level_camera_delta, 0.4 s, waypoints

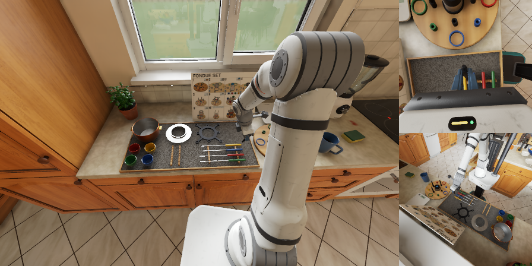R 251 588 489, 31 95 2, 4 1 -100, 11. Base. Camera 687, 0 75 66, 100 0 0

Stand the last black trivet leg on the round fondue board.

R606489521502500463489 B500500500
